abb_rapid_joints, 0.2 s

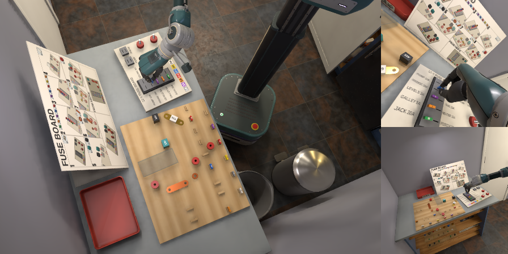R joints -28 62 3 114 14 -65 81, 388 -450 69, 3 -4 -100, 69 -72 5, 0, tips 15 38 124, 17 53 126, 6 45 62, -10 43 56, -22 41 51. Torso joints 872. Base. Camera 839 -220 1045, -32 -3 -95, -33 94 8
MoveAbsJ [-28.4,62.4,2.7,114.4,14.3,-65.3,80.6], vmax, fine, tool0;
g_MoveTo 0.0;
Set_thumb [14.9,37.8,124.3];
Set_index [17.3,53.0,126.0];
Set_middle [6.2,45.1,62.4];
Set_ring [-10.4,42.6,55.9];
Set_little [-22.0,41.4,50.6];
Set_torso [872.0];
Set_base [0.0,0.0,0.0];

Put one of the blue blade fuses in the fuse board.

MoveAbsJ [-28.1,62.5,1.9,114.2,13.8,-65.1,81.3], vmax, fine, tool0;
Set_thumb [16.6,46.6,121.5];
Set_index [18.1,42.0,122.3];
Set_middle [6.2,45.1,62.3];
Set_ring [-10.6,42.9,55.8];
Set_little [-21.5,41.5,50.5];
Set_base [-0.2,-0.1,0.0];
